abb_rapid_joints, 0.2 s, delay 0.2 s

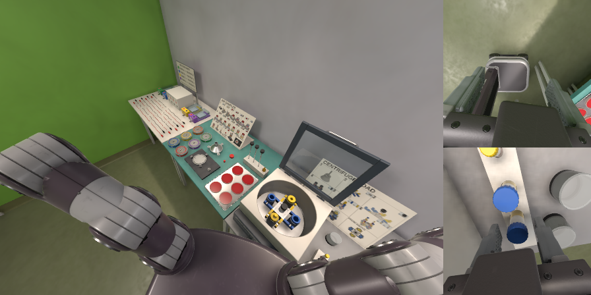R joints 62 45 44 109 1 -18 -26, 161 -381 868, -1 0 -100, -60 -80 0, 52. L joints 82 11 32 115 0 21 -2, 101 484 1067, 0 1 -100, 98 -18 0, 94. Torso joints 856. Base. Camera 17 21 1732, 66 18 -73, 26 -97 0
T_ROB_R: MoveAbsJ [61.9,45.0,44.3,109.2,1.3,-18.0,-26.0], vmax, fine, tool0;
T_ROB_R: g_MoveTo 51.7;
T_ROB_L: MoveAbsJ [82.0,10.8,31.9,115.5,-0.1,21.3,-2.1], vmax, fine, tool0;
T_ROB_L: g_MoveTo 94.0;
Set_torso [856.4];
Set_base [0.0,0.0,0.0];

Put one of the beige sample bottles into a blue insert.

T_ROB_R: MoveAbsJ [61.9,44.9,44.3,109.3,1.3,-18.0,-26.0], vmax, fine, tool0;
T_ROB_R: g_MoveTo 19.2;
Set_base [0.1,-0.3,0.0];
